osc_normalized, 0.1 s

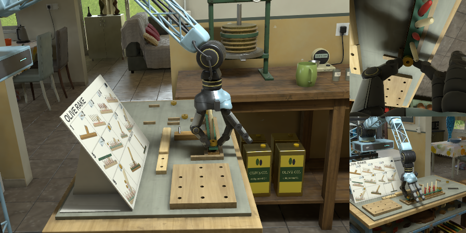R 879 -109 71, 1 0 -100, 98 21 1, 22, tips 0 -23 174, 30 110 169, 0 22 177, -30 109 170. Base. Camera 835 -1228 565, -6 94 -34, 100 5 -5

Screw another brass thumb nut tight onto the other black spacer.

[0.002, 0.002, -0.002, 0.007, -0.003, -0.293, 0.90, 0.000, 0.000, 0.000, 0.000, 0.000, 0.000, 0.000, 0.000, 0.000, 0.000, 0.000, 0.000, 0.000, 0.000, 0.000]
